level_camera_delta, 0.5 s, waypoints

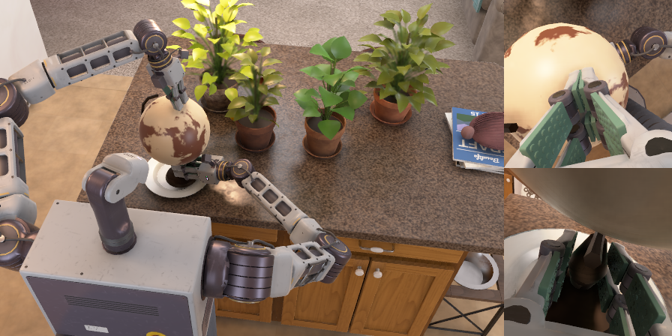R -219 1281 1204, -91 23 35, 36 0 93, 35. L -199 1005 1204, 25 97 5, 85 -19 -49, 0. Camera 1339, 1 73 68, 100 -1 0

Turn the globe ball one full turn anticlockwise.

R501500499501500501465 L509512552501500500501
